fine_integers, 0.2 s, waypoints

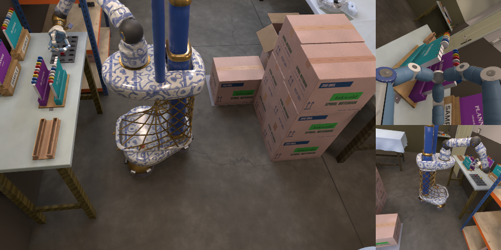R 454 -90 912, -2 99 -16, 87 9 48, 17, tips 0 -17 132, 15 8 132, -15 8 132. Base. Camera -10 1170 1915, -12 -58 -80, -99 13 6
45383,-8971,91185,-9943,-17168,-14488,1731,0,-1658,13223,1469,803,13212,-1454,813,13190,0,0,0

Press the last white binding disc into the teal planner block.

45066,-7965,92646,-9480,-16144,-15100,283,0,-1257,12949,1251,516,13014,-1144,534,12933,8,3,0
